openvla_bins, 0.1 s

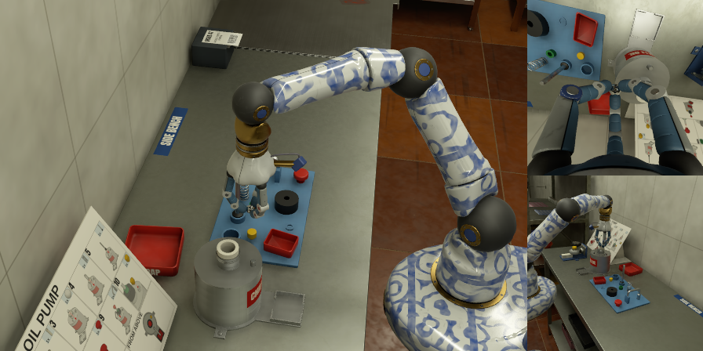R -25 63 1375, -3 75 66, -50 56 -66, 13, tips 0 -14 145, 12 7 146, -13 7 146. Base. Camera 1159, 2 -76 -65

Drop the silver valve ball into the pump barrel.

120 137 119 128 128 128 0 128 128 128 128 128 128 128 128 128 128 128 128
